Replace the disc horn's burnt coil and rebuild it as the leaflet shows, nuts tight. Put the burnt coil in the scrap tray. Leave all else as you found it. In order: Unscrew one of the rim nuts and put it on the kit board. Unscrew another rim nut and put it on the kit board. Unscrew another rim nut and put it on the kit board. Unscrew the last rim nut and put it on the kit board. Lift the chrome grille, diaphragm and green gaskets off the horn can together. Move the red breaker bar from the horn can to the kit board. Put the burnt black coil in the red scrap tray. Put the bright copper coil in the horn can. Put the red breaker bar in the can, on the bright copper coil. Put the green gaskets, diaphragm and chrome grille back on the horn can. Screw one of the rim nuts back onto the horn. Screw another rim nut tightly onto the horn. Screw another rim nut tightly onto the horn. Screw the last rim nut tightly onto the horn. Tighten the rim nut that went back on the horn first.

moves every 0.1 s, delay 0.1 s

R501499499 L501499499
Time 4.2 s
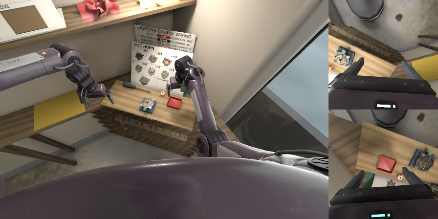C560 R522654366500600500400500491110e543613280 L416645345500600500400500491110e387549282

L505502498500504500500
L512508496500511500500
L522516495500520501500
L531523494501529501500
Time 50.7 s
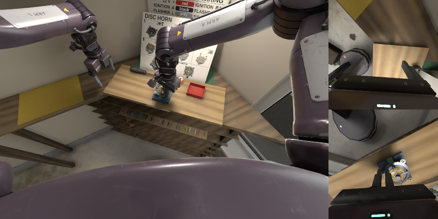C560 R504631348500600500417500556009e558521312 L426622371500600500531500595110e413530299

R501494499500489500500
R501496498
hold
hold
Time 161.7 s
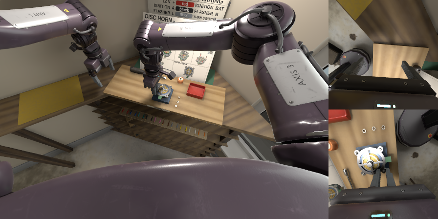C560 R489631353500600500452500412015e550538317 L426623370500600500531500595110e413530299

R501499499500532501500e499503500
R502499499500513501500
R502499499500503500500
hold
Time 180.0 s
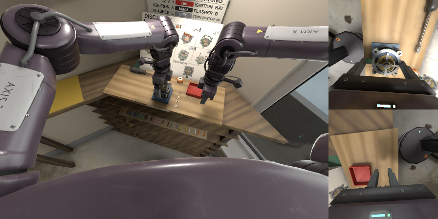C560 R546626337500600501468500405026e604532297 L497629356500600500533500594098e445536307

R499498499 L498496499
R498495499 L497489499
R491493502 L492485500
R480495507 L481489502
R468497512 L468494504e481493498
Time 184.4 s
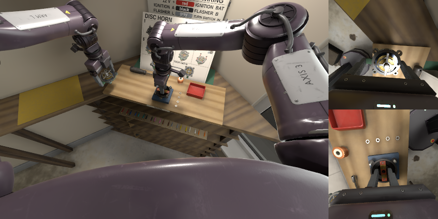C560 R499635358500600500467500406026e556539317 L426624370500600500533500594098e413531299

hold
R501499499500500500474
hold
hold
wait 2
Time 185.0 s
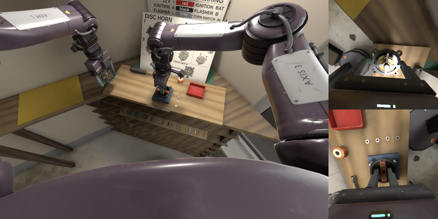C560 R499635358500600500467500406015e556539317 L426624370500600500533500594098e413531299

hold
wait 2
R501496499
R502491499e498494499
R504485497e503489498
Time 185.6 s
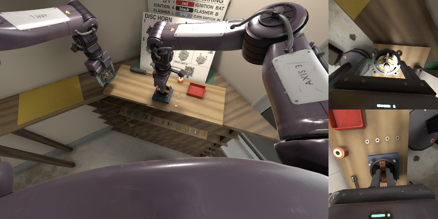C560 R499634358500600500467500406015e556539317 L426624370500600500533500594098e413531299

R509481494
R520485489
R532492484
R542497479
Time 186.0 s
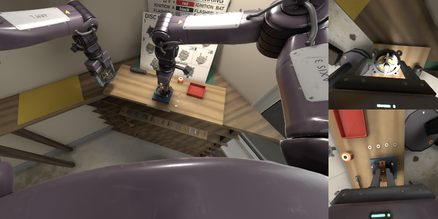C560 R507627354500600501467501406015e567533315 L426624370500600500533500594098e413531299

R547498477
R547499476
R544501477e540498484
R535505481e531500486
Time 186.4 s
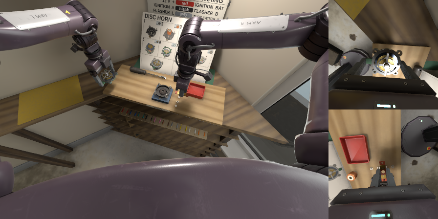C560 R526627344500600501467501406015e587532309 L426624370500600500533500594098e413531299

R525511486e520505491
R515521492e509511498
R506529497e499514504
R501527499e494513506
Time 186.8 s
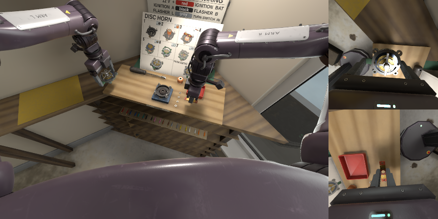C560 R534636341500600500467500406015e592536307 L426624371500600500533500594098e413531299

R499520499e494509505
R500513498e497506503
R500508498500500500511
R500504499
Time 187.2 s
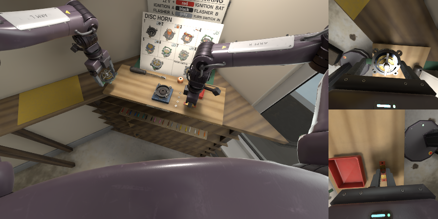C560 R534643341500600500467500406015e591539308 L426624370500600500533500594098e413531299

hold
hold
hold
hold
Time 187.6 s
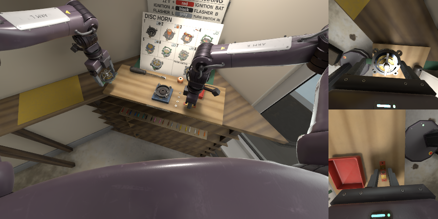C560 R534643341500600500467500406026e591539308 L426624371500600500533500594098e413531299

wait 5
R499499499
hold
hold
hold
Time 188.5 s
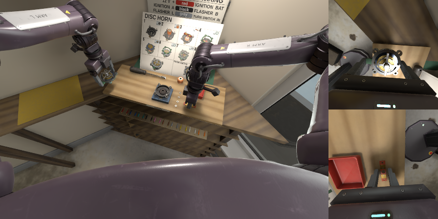C560 R533643341500600500467500406026e591539308 L426624371500600500533500594098e413531299

R501492499
R501482499501500500514
R500470499
R499463499
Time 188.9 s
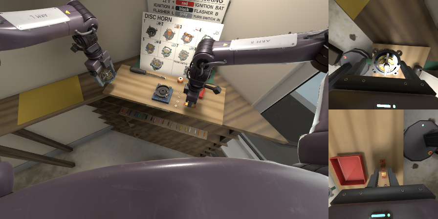C560 R534636341500600501467501406026e592536307 L426624370500600500533500594098e413531299

R493465502
R484472506499499500500
R472483513e470491513
R461493518e460496517
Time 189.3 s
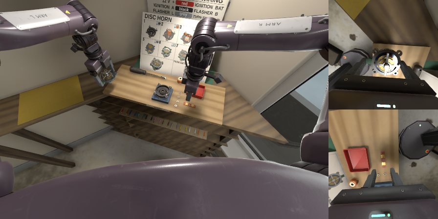C560 R526624344500600500467500405040e587531308 L426624371500600500533500594098e413531299

R454498521e452501518
R453499521e448504516
R458499519e452504511
R466500515
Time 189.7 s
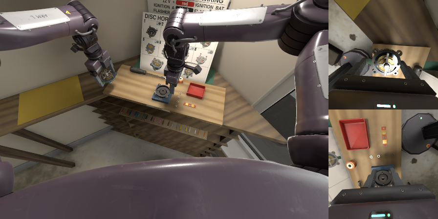C560 R507624354500600500467500405040e567531314 L426624370500600500533500594098e413531299

R475500511
R483501507
R492504504
R499506501
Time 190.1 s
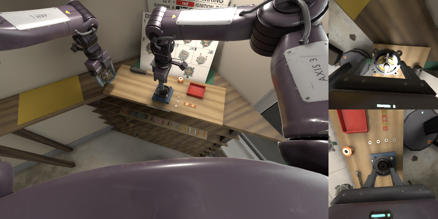C560 R499625358500600500467500405040e557533316 L426624370500600500533500594098e413531299

R502505499
hold
hold
hold
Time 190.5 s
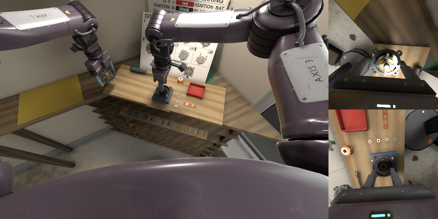C560 R499626358500600500467500405040e557534316 L426624370500600500533500594098e413531299

hold
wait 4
R501504499
R501509499
R501511498
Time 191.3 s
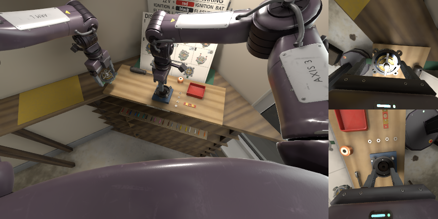C560 R499628358500600500467500405040e556535316 L426624370500600500533500594098e413531299

R501511498
R501512499
R501512499
R501510498
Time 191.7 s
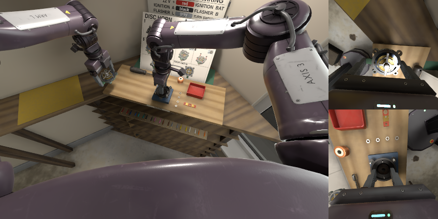C560 R499634358500600500467500405040e556538317 L426624370500600500533500594098e413531299

R501507499
R501504499
hold
hold
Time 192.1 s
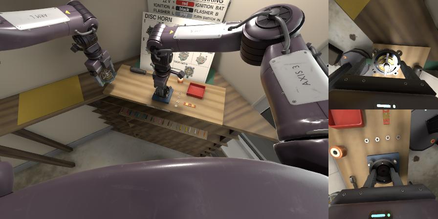C560 R499636358500600500467500405040e555540317 L426624370500600500533500594098e413531299

R502499498500500500460
hold
hold
hold
hold
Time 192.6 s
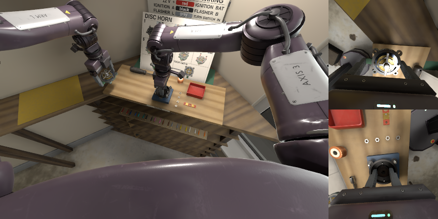C560 R499636358500600500468500405033e555540317 L426624370500600500533500594098e413531299

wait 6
R502499499
hold
hold
R501493498
R501487498
R501484499
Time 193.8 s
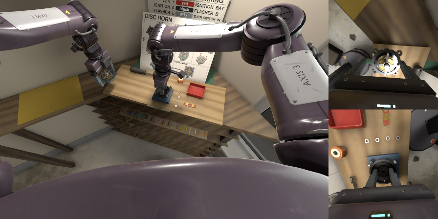C560 R499634358500600500467500405033e556538317 L426624370500600500533500594098e413531299

R502482499
R504479499
R509479498e506487497
R521483500e515489497
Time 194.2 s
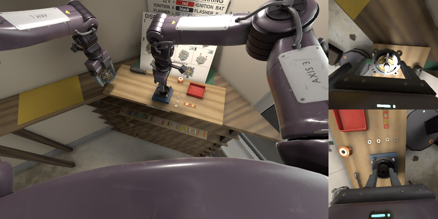C560 R499628358500600500468500405033e557535316 L426624370500600500533500594098e413531299

R533489501e524494497
R543495502e531496495
R550498502e535497493
R551499502e535498491
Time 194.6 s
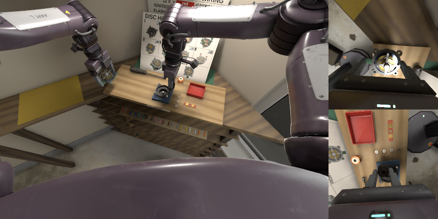C560 R512623359500600500468500405033e568531314 L426624370500600500533500594098e413531299

R551500502500500500500e532499490
R548499502e528500490
R544500502e524499490
R535506502
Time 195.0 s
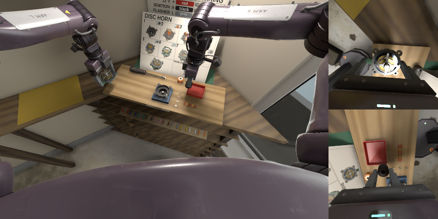C560 R534623360500600500468500405033e584530309 L426624370500600500533500594098e413531299

R525511501
R514513500
R505511499
hold
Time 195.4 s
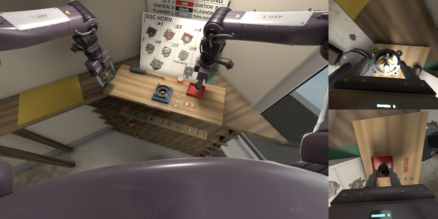C560 R546628361500600500468500405033e590532307 L426624371500600500533500594098e413531299

R499500499
hold
hold
hold
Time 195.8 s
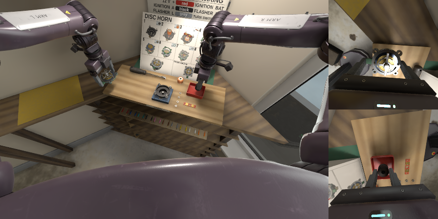C560 R546629361500600500468500405033e590533307 L426624370500600500533500594098e413531299

hold
hold
R499499498
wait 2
R500499499
hold
R499502500
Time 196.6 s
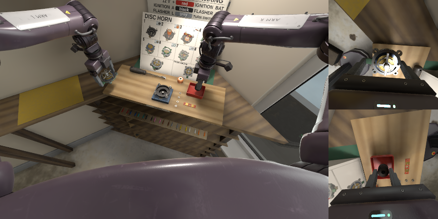C560 R545629361500600500468500405033e590533307 L426624370500600500533500594098e413531299

R497506501
R497510500
R498513499
R500513499
